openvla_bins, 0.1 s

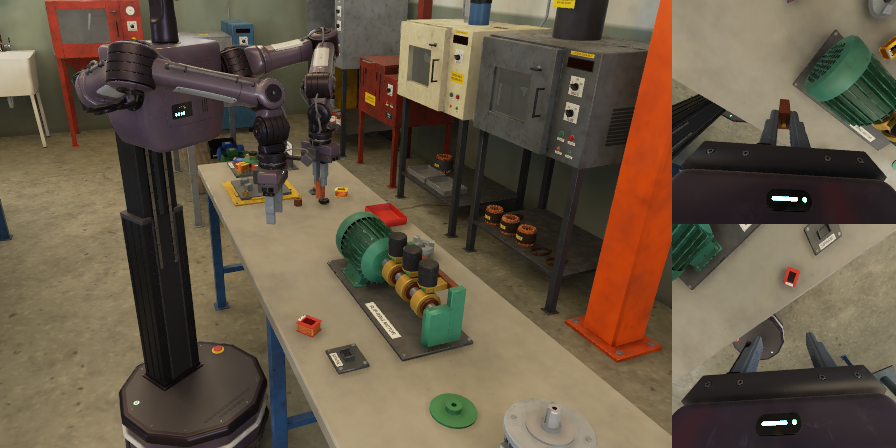R -149 -26 1346, -1 91 42, -14 41 -90, 62. L -47 -129 1669, -1 91 42, 80 26 -54, 15. Base. Camera 850, 1 -91 -42

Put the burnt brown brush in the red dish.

128 128 128 128 128 128 145 130 127 131 130 129 127 18 128 128 128
